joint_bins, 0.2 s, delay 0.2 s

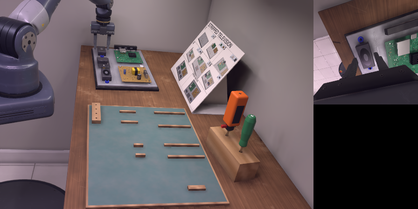R joints -39 63 51 0 65 148, 531 385 56, 0 0 -100, 94 -33 0, 51. Torso joints 523. Base. Camera -112 -1053 635, 51 71 -48, 85 -51 14

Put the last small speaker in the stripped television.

128 105 150 128 130 128 169 128 128 128 128
